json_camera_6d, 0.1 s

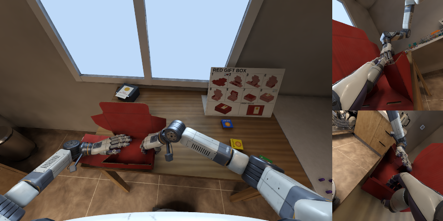R -69 213 701, -1 64 77, -100 -6 5, 36, tips 15 30 125, 21 81 125, 4 80 126, -13 79 122, -27 72 110. L -239 228 717, 68 49 54, -71 62 33, 28, tips 50 -105 74, 27 -143 97, 4 -154 102, -17 -145 98, -40 -123 85. Base. Head 0 50. Camera 709, 0 -64 -76
{"right": {"position": [-0.069, 0.213, 0.701], "rotation": [-0.078, 0.765, -0.639, -0.997, -0.064, 0.045], "gripper": 0.036, "thumb": [0.015, 0.030, 0.125], "index": [0.021, 0.081, 0.125], "middle": [0.004, 0.080, 0.126], "ring": [-0.013, 0.079, 0.122], "little": [-0.027, 0.072, 0.110]}, "left": {"position": [-0.239, 0.228, 0.717], "rotation": [0.174, 0.611, -0.773, -0.712, 0.620, 0.329], "gripper": 0.028, "thumb": [0.050, -0.105, 0.074], "index": [0.027, -0.143, 0.097], "middle": [0.004, -0.154, 0.102], "ring": [-0.017, -0.145, 0.098], "little": [-0.040, -0.123, 0.085]}, "base": [0.000, 0.000, 0.000], "head": [0.000, 0.872]}

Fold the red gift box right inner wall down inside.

{"right": {"position": [-0.068, 0.215, 0.705], "rotation": [-0.080, 0.762, -0.642, -0.997, -0.063, 0.050], "gripper": 0.034, "thumb": [0.015, 0.036, 0.122], "index": [0.021, 0.077, 0.125], "middle": [0.004, 0.078, 0.125], "ring": [-0.013, 0.078, 0.122], "little": [-0.027, 0.076, 0.110]}, "left": {"position": [-0.238, 0.229, 0.718], "rotation": [0.173, 0.604, -0.778, -0.712, 0.623, 0.325], "gripper": 0.029, "thumb": [0.051, -0.105, 0.074], "index": [0.027, -0.143, 0.096], "middle": [0.004, -0.153, 0.102], "ring": [-0.018, -0.145, 0.098], "little": [-0.040, -0.121, 0.086]}, "base": [0.000, 0.000, 0.000], "head": [0.000, 0.871]}
